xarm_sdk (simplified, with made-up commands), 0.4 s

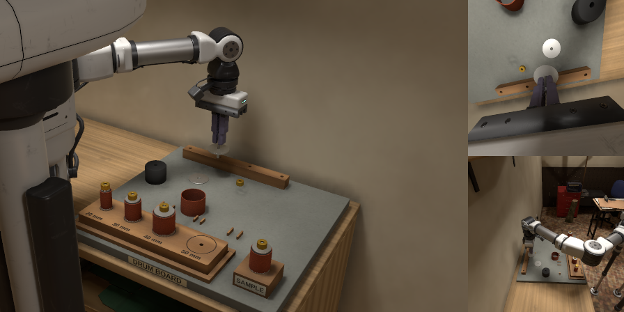R 826 27 923, 1 0 -100, 1 100 0, 5. Base. Camera -163 -486 1455, 80 38 -46, 46 -89 7
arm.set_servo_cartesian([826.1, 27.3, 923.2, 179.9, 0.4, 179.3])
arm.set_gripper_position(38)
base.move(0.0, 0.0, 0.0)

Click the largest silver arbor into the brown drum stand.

arm.set_servo_cartesian([734.5, -12.8, 924.5, 180.1, 0.1, 179.3])
arm.set_gripper_position(0)
base.move(-0.1, -0.1, 0.0)
